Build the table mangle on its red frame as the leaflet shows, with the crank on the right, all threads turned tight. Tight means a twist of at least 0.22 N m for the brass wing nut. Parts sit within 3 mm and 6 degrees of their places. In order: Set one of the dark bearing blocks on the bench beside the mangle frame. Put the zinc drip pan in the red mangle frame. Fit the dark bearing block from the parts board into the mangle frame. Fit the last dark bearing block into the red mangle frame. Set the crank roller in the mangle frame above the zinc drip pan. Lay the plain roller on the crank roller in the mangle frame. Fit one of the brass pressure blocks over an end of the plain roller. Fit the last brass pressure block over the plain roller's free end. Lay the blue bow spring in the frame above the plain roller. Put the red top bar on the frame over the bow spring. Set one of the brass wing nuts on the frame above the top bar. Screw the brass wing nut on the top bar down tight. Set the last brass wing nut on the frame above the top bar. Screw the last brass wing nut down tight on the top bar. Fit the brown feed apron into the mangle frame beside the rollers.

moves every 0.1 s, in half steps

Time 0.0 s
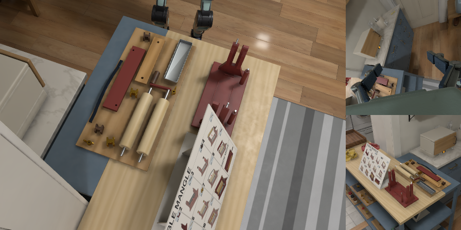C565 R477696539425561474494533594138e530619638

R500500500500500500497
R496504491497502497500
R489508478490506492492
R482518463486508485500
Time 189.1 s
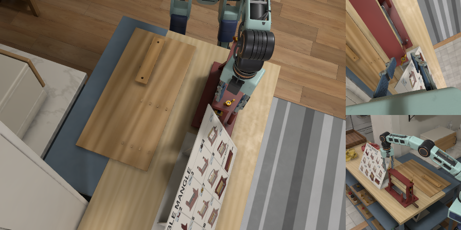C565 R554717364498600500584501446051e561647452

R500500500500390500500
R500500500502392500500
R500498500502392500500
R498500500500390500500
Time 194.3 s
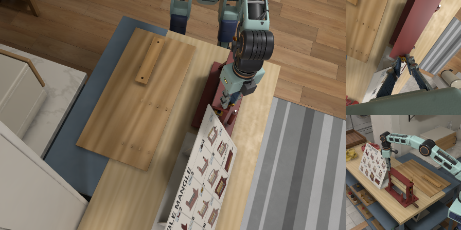C565 R554717364499600500595501531019e558647452

R500500500500610502500
R500500500500610500500
R500500500498608500500
R500502500498612500500
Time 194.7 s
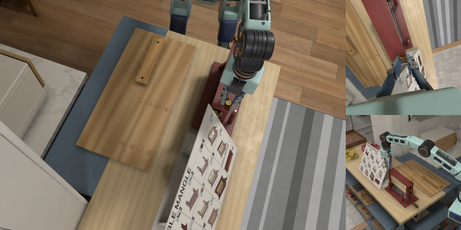C565 R554717364498600500587501450019e560647451

R500500500500608500500
R500500500500610500500
R500500500500610500500
R500500500500610500500
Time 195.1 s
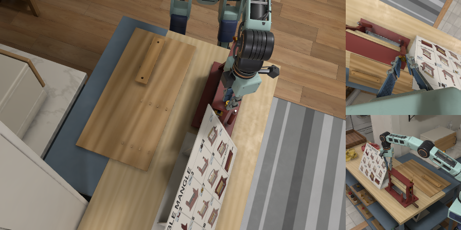C565 R554717364499600500521500402019e562648451

R500500500500602502500
R498500500500564502500
hold
hold
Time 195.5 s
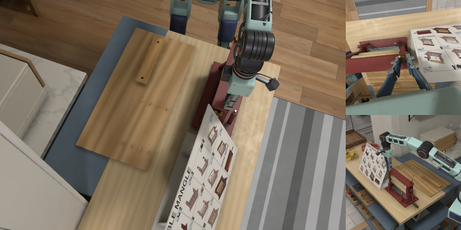C565 R554717364499600500482500402019e563648451

hold
R500500500500454500533
R500500500500408500500
R500500500500392500500
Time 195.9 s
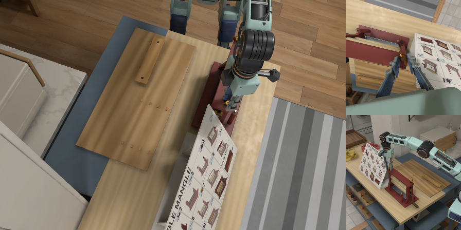C565 R554717364498600500527500404033e563648451

R500500500500392500500
R500500500502392500500
R502500500502392500500
R500500500500390500500e496496499
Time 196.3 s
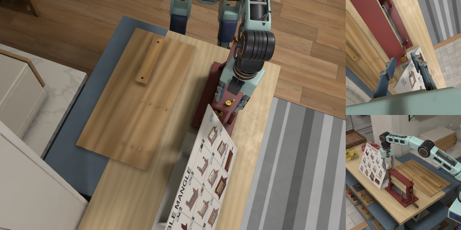C565 R554718363498600500590502456052e560648451

R500500500500392500500
R502500502502390500500
R500500500502390500500
R500500500500390500500
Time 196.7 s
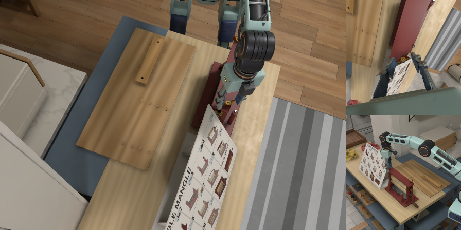C565 R554718364498600500596502527052e559648451

R500500500500392498500
R500500500502390500500
R500500500500394500467
R500500500500414500500
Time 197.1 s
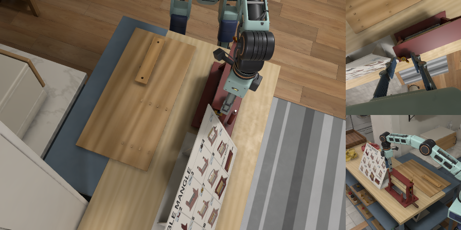C565 R554718364499600500545501589051e556647452

R500498500500442500500
R500500500500490500500
R500500500500538500500
R500500500500576500500
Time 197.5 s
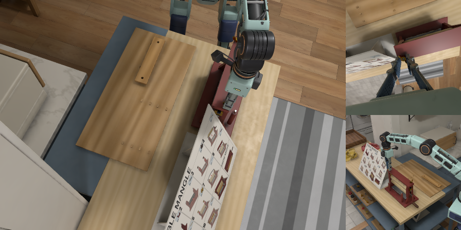C565 R554717364499600500542501591019e556647452

R500500500500602500500
R500500500500608500500
R500500500500610500500
R500500500500612500500
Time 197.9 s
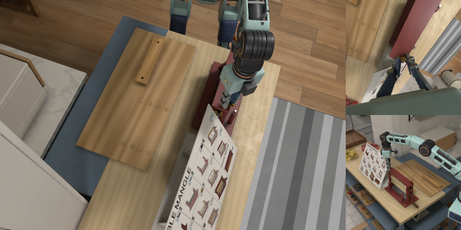C565 R554717364499600500591501541019e558647451

R500500500500610500500
R500500500500610502500
R500500500500608502500
R500500500498610500500
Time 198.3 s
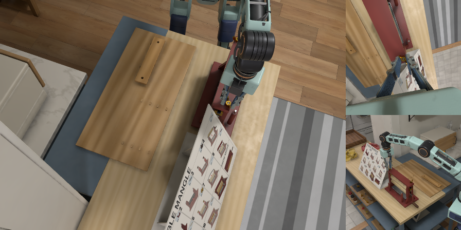C565 R554717364498600500587501450019e560648451

R500500500498610500500
R500500500500612500500
R500500500500612500500
R500500500500610500500
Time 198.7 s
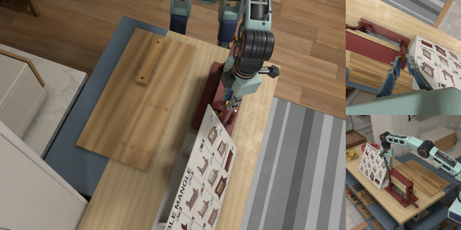C565 R554717364499600500531500405019e562648451

R500500500500602500500
R500500500500564502500
hold
R498500500500502500500
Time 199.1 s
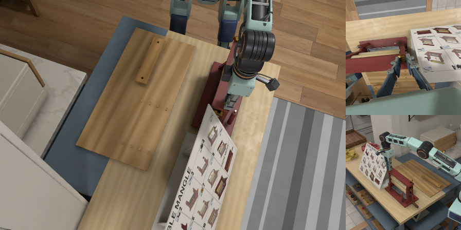C565 R554717364498600500483500402019e563649451

hold
R498500500500492500533
R500500500500454500500
R500500500500414500500
